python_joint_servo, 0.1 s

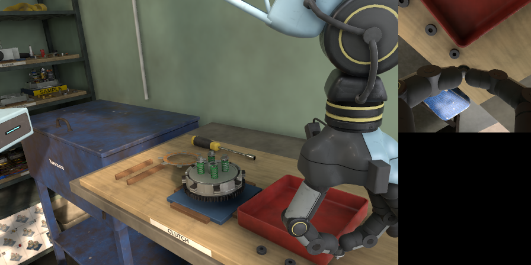R joints 19 55 5 66 -5 60 -21, 873 -239 76, -1 0 -100, 99 13 -1, 3, tips 0 -15 158, 30 100 174, 0 11 160, -30 108 170. Torso joints 498. Camera 723 -590 371, -7 94 -32, 100 5 -7
arm.servo_j([0.329, 0.955, 0.085, 1.154, -0.084, 1.047, -0.370])
arm.gripper.move(0.003)
arm.move_thumb(0.000, -0.015, 0.158)
arm.move_index(0.030, 0.100, 0.174)
arm.move_middle(0.000, 0.011, 0.160)
arm.move_ring(-0.030, 0.108, 0.170)
torso.move(0.498)

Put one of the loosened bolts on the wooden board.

arm.servo_j([0.347, 1.028, 0.083, 1.049, -0.082, 1.070, -0.387])
arm.gripper.move(0.000)
arm.move_thumb(0.000, -0.013, 0.157)
arm.move_middle(0.000, 0.006, 0.157)
